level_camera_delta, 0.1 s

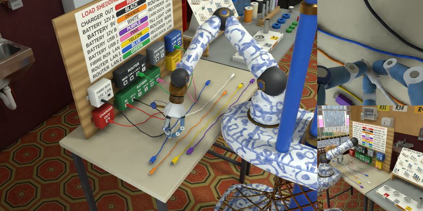R -20 936 1047, -20 95 -25, 60 32 73, 8, tips 0 -13 144, 11 6 146, -10 5 145. Base. Camera 975, -5 60 80, 100 8 0

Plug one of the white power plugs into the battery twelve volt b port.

R503491515499520499492t500507497i484492490m516494491 B500500500
